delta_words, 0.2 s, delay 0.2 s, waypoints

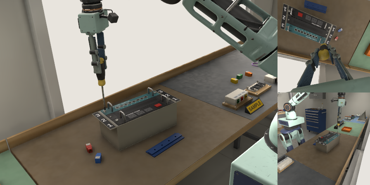R -156 344 938, 0 100 -1, -32 -1 -95, 31. Base. Camera 639, -3 44 90, 100 6 0

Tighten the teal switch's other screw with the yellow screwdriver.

R up 1 away 3 ccw 54 tipleft 1 close 31 B500500500
